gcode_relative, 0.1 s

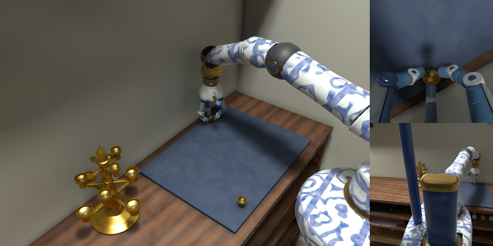R 677 -166 39, 0 0 -100, 93 37 0, 23, tips 0 -20 146, 18 10 146, -16 9 146. Base. Camera 63 702 802, 52 -61 -60, -77 -63 -3

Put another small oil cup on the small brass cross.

G91 G1 X0.2 Y0.0 Z12.5 A0.0 B0.0 C0.0 S8.2
